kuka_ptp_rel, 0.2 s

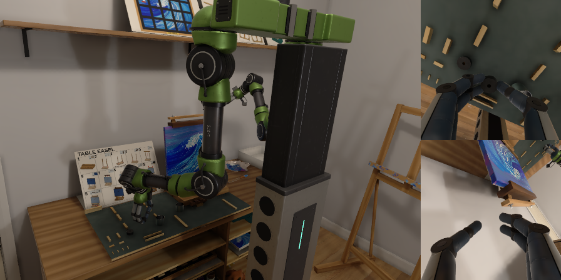R joints 25 27 108 25 -91 -123, 653 -314 486, 42 69 -58, -68 67 31, 30, tips 0 -25 146, 12 23 146, -12 23 146. L joints 28 -9 94 40 -88 85, 392 306 69, 0 0 -100, 43 -90 0, 19, tips 0 17 144, 12 -18 146, -12 -19 146. Torso joints 754. Base. Camera -619 762 773, 75 -59 -29, -61 -79 6

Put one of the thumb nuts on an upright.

R: PTP_REL {A1 -0.07, A2 0.05, A3 -0.14, A4 -0.06, A5 0.06, A6 0.00}
R: GRIP(30.4)
L: PTP_REL {A1 -3.91, A2 3.52, A3 2.48, A4 0.54, A5 -3.75, A6 7.55}
L: GRIP(3.8)
